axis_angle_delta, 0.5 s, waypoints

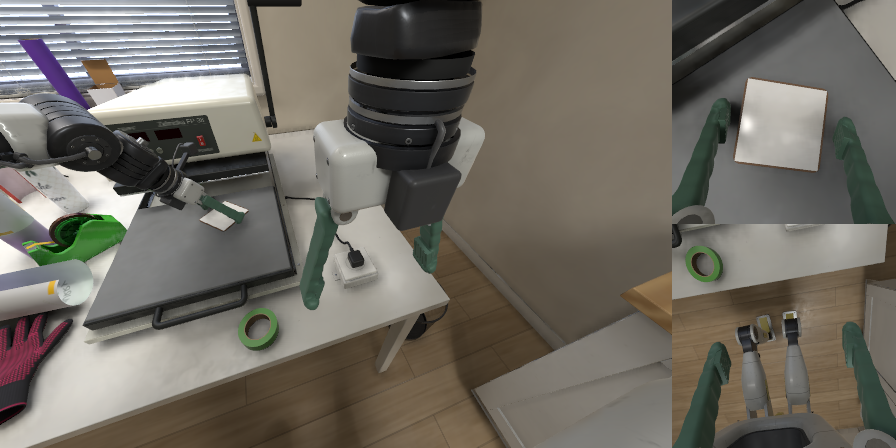R 370 -106 296, 0 0 -100, 0 -100 0, 124. L 807 132 94, 35 -35 -87, -71 -71 0, 115. Camera 249 -26 509, 68 -22 -70, -31 -95 0

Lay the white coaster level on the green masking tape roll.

right position: 0.0 0.0 0.0
left position: 0.2 -0.3 -1.0; rotation: -0.10 -0.91 0.40 0.4; gripper: 10.5
